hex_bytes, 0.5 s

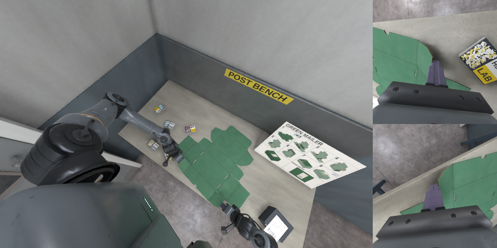R 223 907 -155, -26 93 26, -66 -37 66, 0. L -43 906 114, 26 93 -26, -66 37 66, 0. Base. Camera 941, 0 92 40, 100 0 0

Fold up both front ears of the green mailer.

7FFAD7797800800800F2580152A792800800800FFF800800800
